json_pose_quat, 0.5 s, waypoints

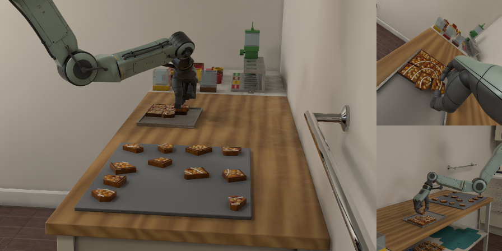R 606 306 39, -1 -1 -100, 31 95 -1, 19, tips 23 30 129, 23 81 131, 8 54 76, -13 52 68. Base. Camera 331 -1643 513, 15 95 -26, 99 -15 1
{"arm": {"position": [0.606, 0.306, 0.039], "rotation": [0.003, -0.159, -0.987, 0.004], "gripper": 0.019, "thumb": [0.023, 0.030, 0.129], "index": [0.023, 0.081, 0.131], "middle": [0.008, 0.054, 0.076], "ring": [-0.013, 0.052, 0.068]}, "base": [0.000, 0.000, 0.000]}

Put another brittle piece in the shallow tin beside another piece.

{"arm": {"position": [0.608, 0.310, 0.035], "rotation": [0.001, -0.162, -0.987, -0.001], "gripper": 0.004, "thumb": [0.022, 0.035, 0.127], "index": [0.024, 0.075, 0.129], "middle": [0.008, 0.055, 0.076]}}
